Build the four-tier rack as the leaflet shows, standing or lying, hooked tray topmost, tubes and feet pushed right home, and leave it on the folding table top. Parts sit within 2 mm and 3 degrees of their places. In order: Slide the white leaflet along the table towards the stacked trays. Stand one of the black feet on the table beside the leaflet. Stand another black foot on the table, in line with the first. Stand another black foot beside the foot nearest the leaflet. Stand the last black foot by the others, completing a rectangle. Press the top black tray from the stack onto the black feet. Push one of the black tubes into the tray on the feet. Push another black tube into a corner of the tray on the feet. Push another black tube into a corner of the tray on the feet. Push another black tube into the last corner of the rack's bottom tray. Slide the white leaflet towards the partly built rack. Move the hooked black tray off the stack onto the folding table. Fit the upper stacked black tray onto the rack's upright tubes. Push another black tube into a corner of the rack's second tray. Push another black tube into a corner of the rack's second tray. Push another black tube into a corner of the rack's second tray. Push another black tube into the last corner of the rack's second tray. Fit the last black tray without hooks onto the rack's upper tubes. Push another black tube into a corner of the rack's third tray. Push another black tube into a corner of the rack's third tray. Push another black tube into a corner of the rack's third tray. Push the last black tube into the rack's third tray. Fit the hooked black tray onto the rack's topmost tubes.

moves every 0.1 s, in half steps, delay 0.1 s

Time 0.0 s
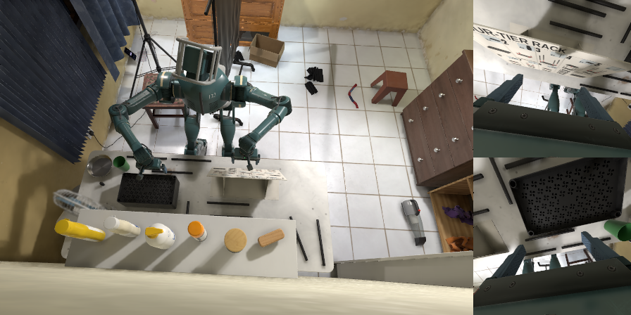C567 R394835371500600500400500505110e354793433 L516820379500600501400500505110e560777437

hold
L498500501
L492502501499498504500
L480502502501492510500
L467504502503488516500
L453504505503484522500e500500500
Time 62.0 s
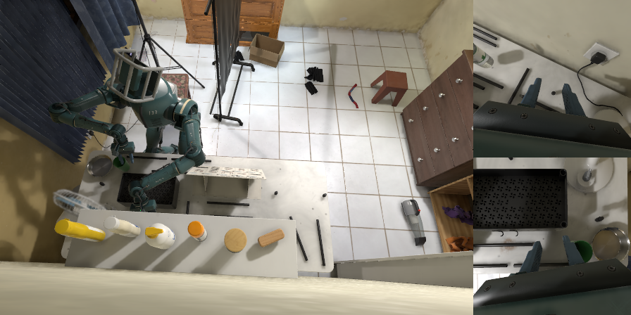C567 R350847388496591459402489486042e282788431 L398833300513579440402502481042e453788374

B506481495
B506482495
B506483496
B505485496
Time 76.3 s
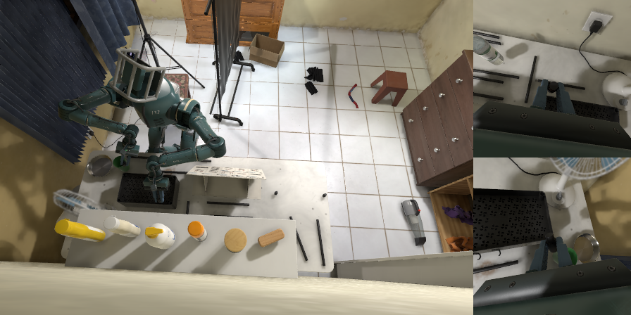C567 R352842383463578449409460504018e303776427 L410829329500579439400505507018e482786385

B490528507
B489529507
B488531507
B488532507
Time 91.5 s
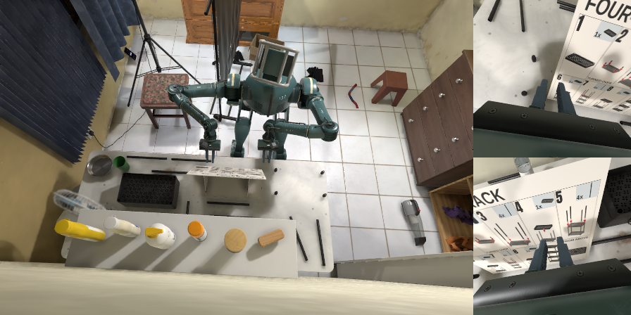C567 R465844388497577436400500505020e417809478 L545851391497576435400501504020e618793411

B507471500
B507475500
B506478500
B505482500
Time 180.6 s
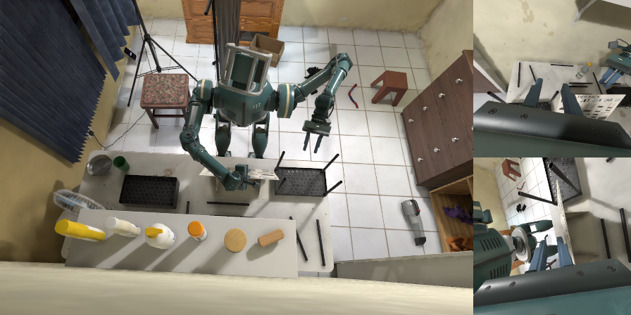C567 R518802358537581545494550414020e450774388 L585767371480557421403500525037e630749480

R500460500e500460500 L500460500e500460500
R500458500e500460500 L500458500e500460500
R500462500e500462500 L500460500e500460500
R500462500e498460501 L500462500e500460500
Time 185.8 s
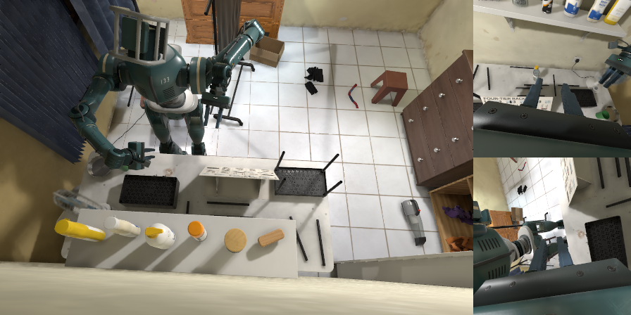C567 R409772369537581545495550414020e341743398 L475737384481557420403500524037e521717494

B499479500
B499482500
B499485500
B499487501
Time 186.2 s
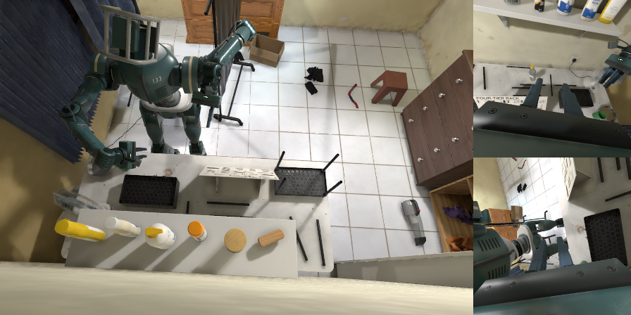C567 R400772370537581545496550414020e332743399 L467737385481557420403500523037e511717495

B499489500
B500492500
B500495500
hold
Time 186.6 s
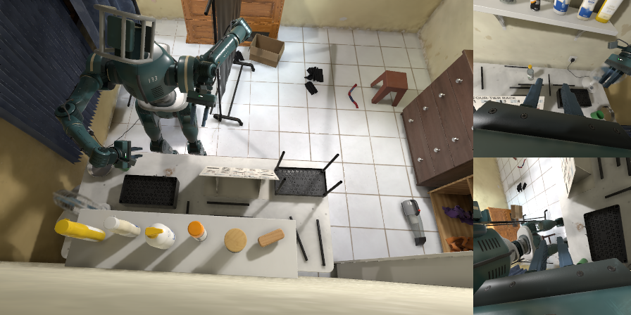C567 R396772371537581545496550414020e327743400 L462737386481557420403500523037e506717496

hold
hold
Le514514491
Le534534474
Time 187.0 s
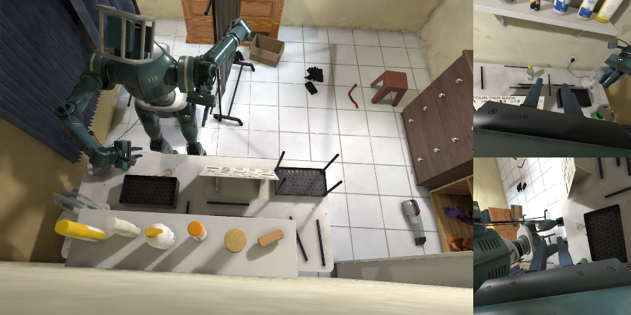C567 R396772371537581545496550414020e327743400 L463737386481557420403500523037e506717496

Le543544465
Le543548458
Le539550453
Le535550453
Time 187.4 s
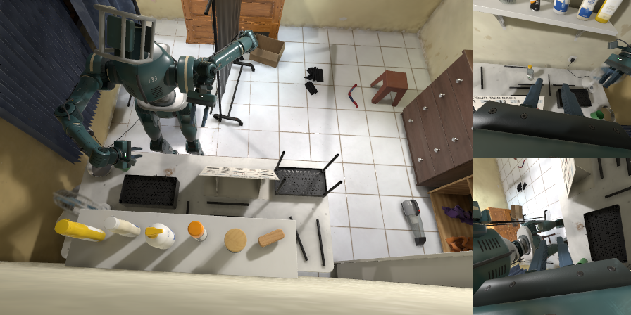C567 R396772371537581545496550414020e327743400 L462737386481557421403500524037e514726489

Le531548452
L502500499e524544452
Le519540456
Le514536460
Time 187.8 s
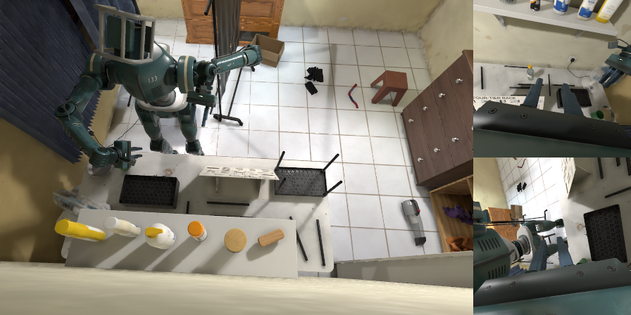C567 R396772371537581545495550414020e327743400 L463737386481558421403500524037e521737478

R497504499500502500500 L504508499500498500483e513540464
R493510498497510503500 L518530490
R489522497496518506500 L528554482
R479536494494526506500 L530578477
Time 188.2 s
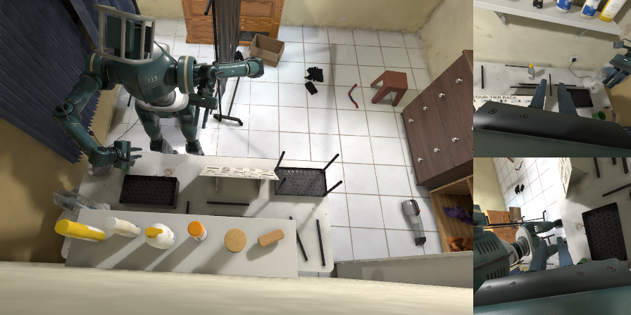C567 R395773370538583542490549413020e325743400 L465741384481557420403500523020e524747470

R470552491492530509500 L527594474e491670427
R463558491492530509500 L518600473e473656450
R461562492492530509500 L511604475e465628482
R460564494492532509500 L501604477502498499500
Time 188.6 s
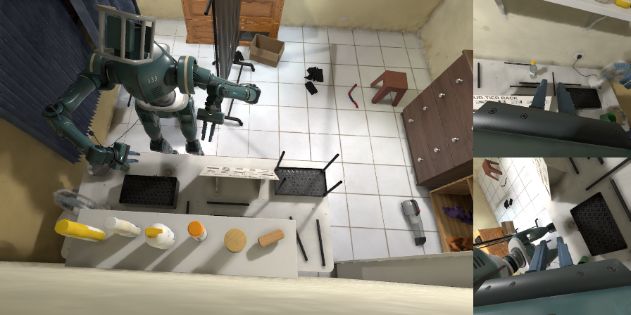C567 R388785369540587529468543415020e312746402 L470762378480557420403500524020e522780457

R460564492492532509500 L494602477504496499500
R457566491492530509500e450506521 L486602477506496498500
R455568492490530509500 L478602478506496498500
R455568492490532509500 L470600478508496498500
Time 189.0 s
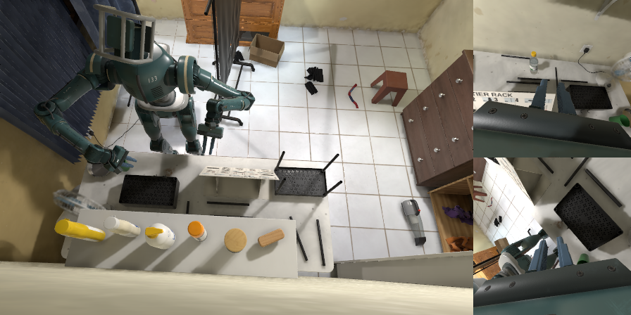C567 R379799367539591514446535423020e301748406 L468784373483560422402500521020e516799460

R457568491492530509500 L462596481508494499500
R455570492492530509500 L458594482506494500500
R455572492492532509500 L452592482506496500500
R453570492492532509500e477508514 L448590483508496499500
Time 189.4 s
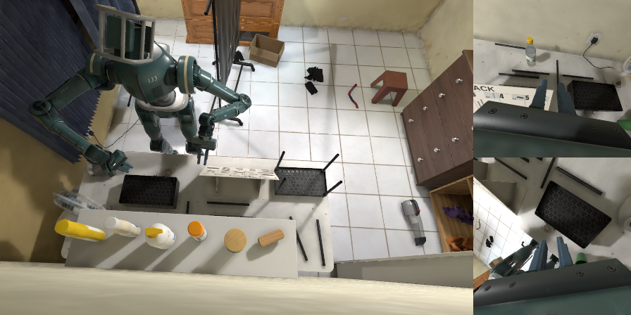C567 R369815366535594499427526437020e292751410 L460806369486564424402499518020e511806461

R453570492492530509500e479508513 L444588485508494499500
R455570492490530509500e484510509 L441584486508494498500e441558479
R456572493490530509500 L437582487508494498500
R454572494492530509500 L436582490508496499500
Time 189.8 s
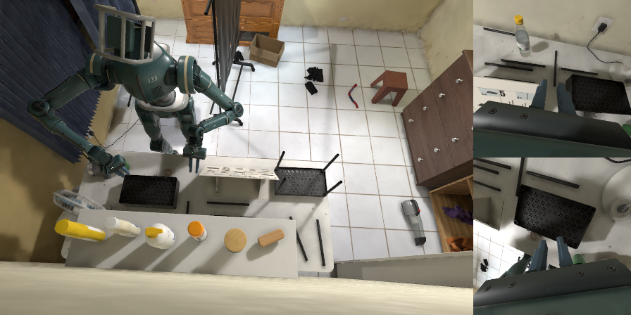C567 R359831364527595486413518454020e288754413 L447825365490568428401500513020e501817456

R454572494492532509500 L434582490506496500500
R456572493490532509500 L434580490506494500500
R456572493490530509500e501526497 L434578490508494499500
R456574493492530509500e506526494 L432578493508496499500
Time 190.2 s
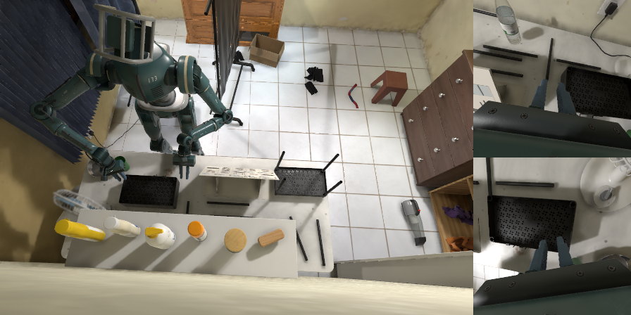C567 R349847363516596475403509476020e286759413 L432843363493572431400499509020e486828453

R460572494492530509500 L435578494506496500500
R467568496492528509500 L444576495506496500500
R474558498494524506500 L459568497
R485544499496518506500 L475552500502498499500
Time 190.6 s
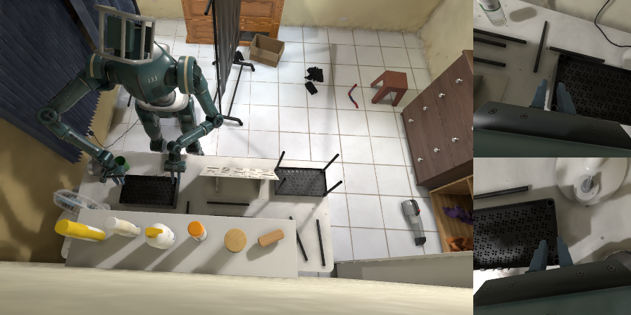C567 R341862362503595468400502497020e288766412 L419860362496576435400500506020e473834451

R491528499497512503500 L488536502502498499500
R496514499499506503500 L496520501
R497506499 L498508501
R500502500500502500500 L500502500
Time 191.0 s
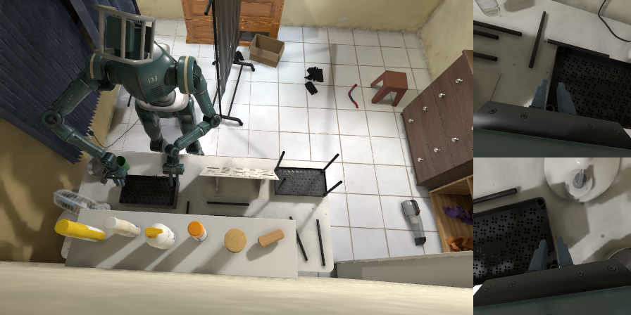C567 R339868362498594466400500504020e289771412 L417867362497576435400500505020e468835452

hold
hold
R501514496 L503510497
R500528494 L504524492500502500500
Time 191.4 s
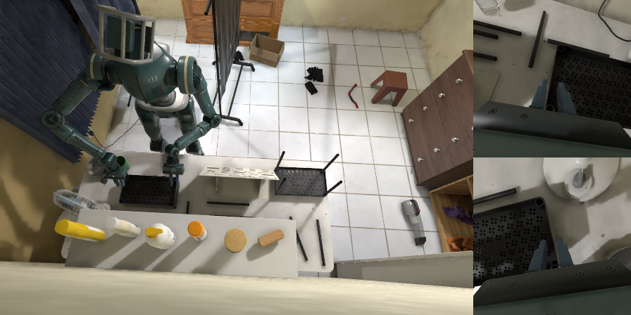C567 R339868361498594466400500505020e289772411 L417868362497576435400500505020e468835452

R499534496500502500500 L503532495
R499532498e511516496 L499532498
R500526500e510512497 L498528501
R501520502e508510498 L500520500
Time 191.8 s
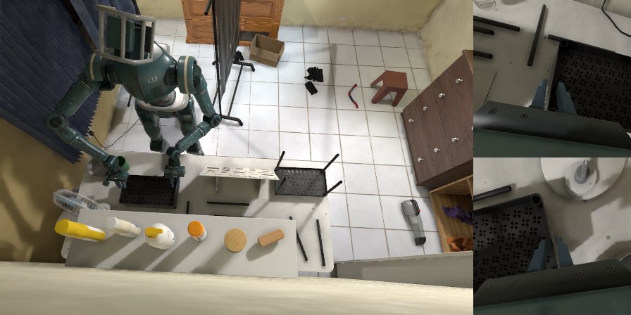C567 R339875361498594466400500506020e292776411 L417874361496576436400500506020e468835453

R500512500 L500510500
hold
R500500500
R500500500500498500480 L501500502502500499480
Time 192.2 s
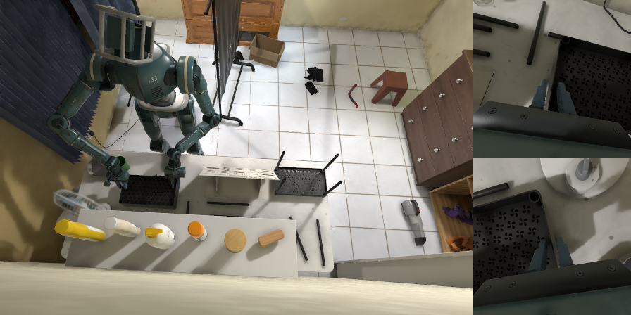C567 R339878361498594466400500506020e293777410 L417876361496576435400500506020e468836453

hold
hold
hold
hold
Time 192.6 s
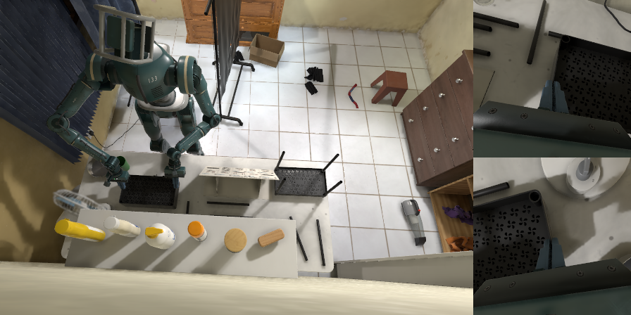C567 R339878361498594466400500505003e293777410 L417877361496577436400500506003e468836453

hold
R500462500 L499462498
R499426504 L501428502
R506424523 L507424523e521494501
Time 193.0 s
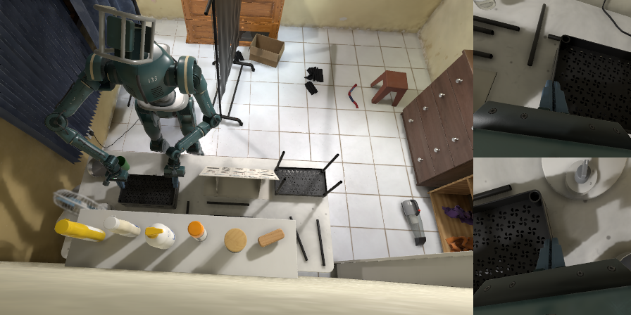C567 R339872361498594466400500506002e292776411 L417871361496577436400500506002e468835453

R514440548e477464512 L516440549e533494523
R521452571e481472513 L526452572e543496547
R529460587e485484511 L533460588e548492564
R534470596e492498507 L538472597e556486574
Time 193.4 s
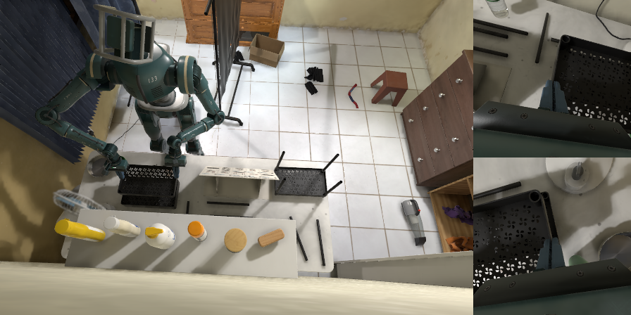C567 R343859373498594466400500505002e286767413 L421858373496577436400500506002e474834457

R537482599e503508497 L542484598e562476581
R542500598e519522487 L548500596e568466587
R548514594500500500500e535538478 L555514591e572452590
R553536586e551556475 L558534582e572438586
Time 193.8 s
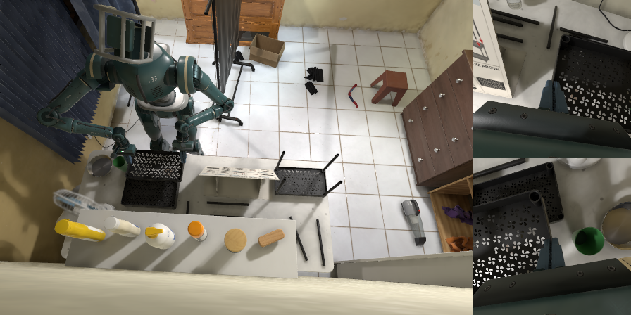C567 R353857394498594466400500506002e287769413 L430856395495577436400499506002e487829474

R555556572e563572475 L560556569499498498500e564432574
R552576550e566576483 L557576546
R546590531e563578494 L553590527
R538592513e553570502 L542592512
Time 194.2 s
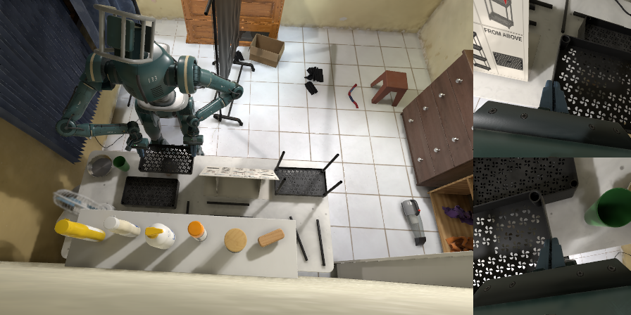C567 R365870407498594466400500506002e300783408 L442869408495577436400499506002e501816489

R528584501500500500500e540556508 L531584498
R516568497e528542510 L521568493
R508550498e518530509 L511550496
R502528499e508516504 L506526498
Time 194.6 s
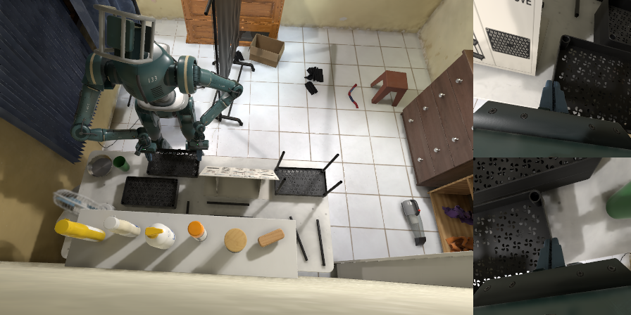C567 R370886407498594466400500506002e309796409 L448885408495577436400499507002e500816492

hold
hold
hold
R498504501 L502504499
R498508501 L502510499
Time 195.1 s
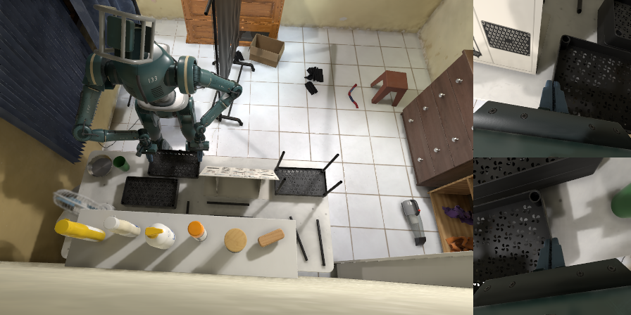C567 R370888407498594466400500506002e310798409 L448887408496577436400500506002e500817492

R498512501 L502512499
R499512498 L504512499
R500512500 L504512499
R498512501e497512509 L502510499
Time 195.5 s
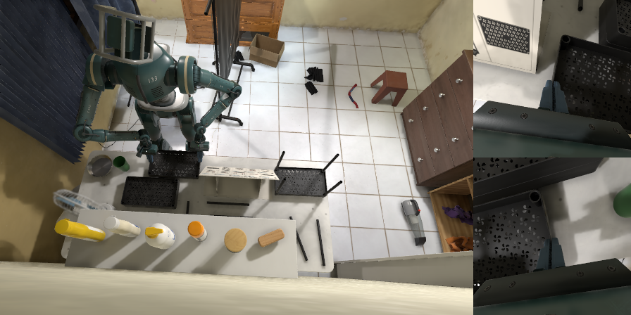C567 R370890407498594466400500506002e311799410 L448889407496577436400500506002e499818492

R498510501e492516513 L502510499
R498510501e492516513 L502510499
R498510501e495514510 L502508499
R500498500e501496497 L500500500500500500500
